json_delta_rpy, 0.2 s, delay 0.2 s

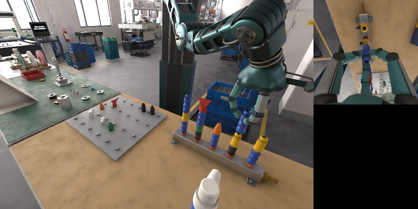R 412 389 200, 1 -1 -100, 70 -72 1, 15, tips 0 -15 151, 15 9 151, -13 8 152. Base. Camera 815 308 438, -76 -38 -52, -45 89 -1

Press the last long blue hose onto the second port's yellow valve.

{"arm": {"position": {"x": 0.0, "y": 0.6, "z": -6.8}, "rotation": {"roll": 0.0, "pitch": -0.2, "yaw": 0.0}, "grip": 0.09}}
